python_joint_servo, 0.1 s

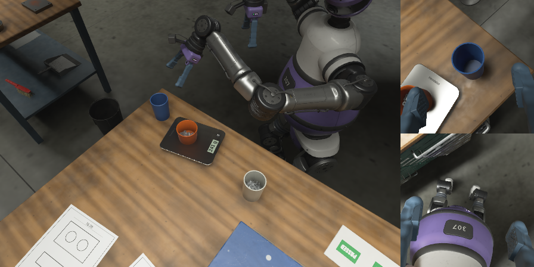R joints 139 6 -99 79 -41 97 -108, 376 22 307, 0 0 -100, 0 -100 0, 100. L joints 97 11 -73 73 -128 97 -111, 655 73 202, 62 16 -77, 25 -97 0, 100. Torso joints 241. Camera 620 863 897, -4 -59 -81, -99 10 -3
right.servo_j([2.434, 0.106, -1.725, 1.382, -0.721, 1.691, -1.880])
right.gripper.move(0.100)
left.servo_j([1.686, 0.187, -1.276, 1.280, -2.231, 1.700, -1.940])
left.gripper.move(0.100)
torso.move(0.241)

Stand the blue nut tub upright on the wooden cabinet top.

finish()
